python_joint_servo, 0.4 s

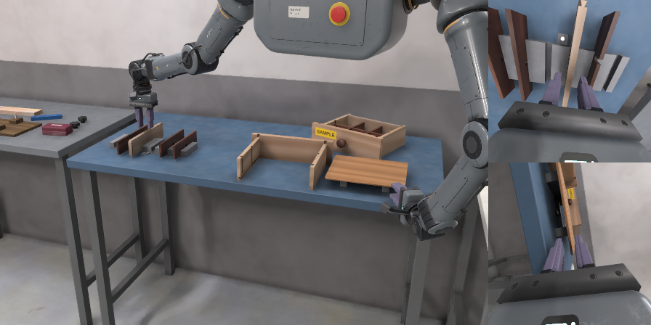R joints -27 27 -37 77 9 50 100, 247 -130 35, 78 63 0, 0 0 100, 24. L joints 18 39 67 39 17 -81 -78, 212 820 95, 0 0 -100, -21 98 0, 33. Torso joints 661. Base. Camera -1108 -471 654, 78 50 -37, 54 -84 -1
right.servo_j([-0.475, 0.479, -0.649, 1.349, 0.163, 0.870, 1.746])
right.gripper.move(0.024)
left.servo_j([0.307, 0.681, 1.177, 0.684, 0.300, -1.414, -1.356])
left.gripper.move(0.033)
torso.move(0.661)
base.move(0.000, 0.000, 0.000)

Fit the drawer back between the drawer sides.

right.servo_j([-0.465, 0.475, -0.652, 1.351, 0.160, 0.855, 1.744])
left.servo_j([0.321, 0.692, 1.180, 0.640, 0.320, -1.382, -1.352])
